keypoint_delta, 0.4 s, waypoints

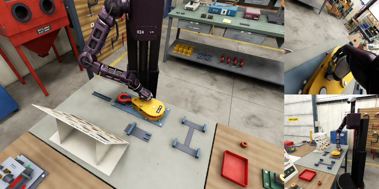R 37 728 674, 0 100 -2, 100 0 -9, 15, tips 14 20 90, 14 59 91, 6 36 62, -8 34 52, -18 33 48. Base. Camera 787, 1 71 71, 100 -2 0

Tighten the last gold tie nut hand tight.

R499500497509500470490500537t500500500i500500500m500500500r500500502l501500501 B500499501
